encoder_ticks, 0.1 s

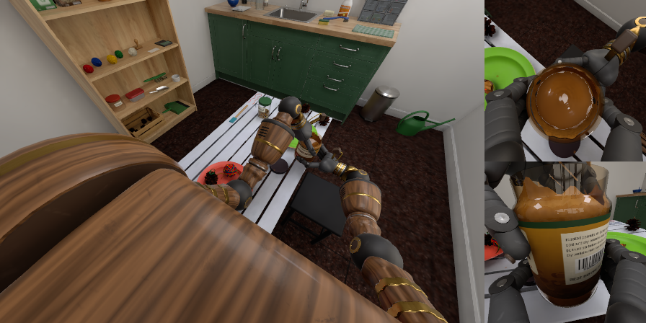R joints 42 -7 33 84 -76 -15, 679 72 90, 12 99 -7, 99 -12 0, 84, tips 0 -50 145, 23 51 146, 0 51 147, -23 51 147. L joints 33 -9 88 18 -96 47, 680 67 145, 35 -46 -82, -79 -61 0, 87, tips 0 52 145, 23 -47 146, 0 -52 146, -23 -51 146. Torso joints 679. Camera 112 41 673, 49 33 -80, 56 -83 0
2521,1971,2423,3007,1178,1878,84,0,-50,145,23,51,146,0,51,147,-23,51,147,2419,1945,3048,2257,951,2584,87,0,52,145,23,-47,146,0,-52,146,-23,-51,146,679

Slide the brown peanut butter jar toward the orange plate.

2520,1971,2429,3005,1178,1884,86,0,-52,145,23,53,146,0,53,147,-23,53,147,2419,1944,3050,2257,950,2585,72,0,16,139,23,-26,144,0,-29,145,-23,-30,145,679
